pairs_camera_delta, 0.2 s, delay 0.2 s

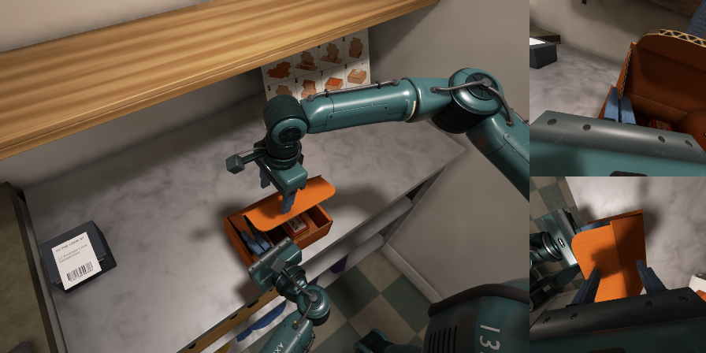R 22 39 644, -4 61 79, -55 -68 49, 65. L -37 133 700, -62 -53 58, 78 -52 36, 2. Base. Camera 751, 4 -62 -79

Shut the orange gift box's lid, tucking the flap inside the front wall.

R: position x=-5 y=+26 z=+43 rotation rx=-0.4 ry=-0.1 rz=-0.6 grip=-7 | L: position x=-2 y=-2 z=+0 rotation rx=-1.2 ry=-0.1 rz=-0.6 grip=+10
